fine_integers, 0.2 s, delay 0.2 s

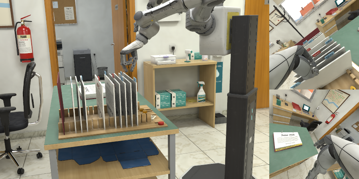R 557 76 1283, 0 0 -100, 100 0 0, 104, tips 9 -10 133, 25 112 135, 7 113 135, -11 113 131. L 275 624 1108, 1 0 -100, -66 -76 0, 2, tips 16 -38 134, 17 -64 136, 7 -47 80, -11 -44 71. Base. Camera -584 1764 1333, 57 -79 -23, -81 -58 -3
55722,7642,128325,-22213,-22213,46,10370,876,-995,13308,2490,11223,13492,653,11267,13535,-1139,11307,13135,27548,62383,110784,-29399,10983,-76,183,1644,-3765,13394,1739,-6425,13563,693,-4710,8017,-1115,-4366,7107,0,0,0

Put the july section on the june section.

55741,7634,128318,-22208,-22208,62,10370,877,-993,13308,2491,11221,13493,655,11266,13535,-1140,11305,13136,27689,62388,107356,-29409,10987,67,172,1631,-3783,13389,1735,-6434,13562,691,-4709,8025,-1114,-4365,7116,1,-2,1
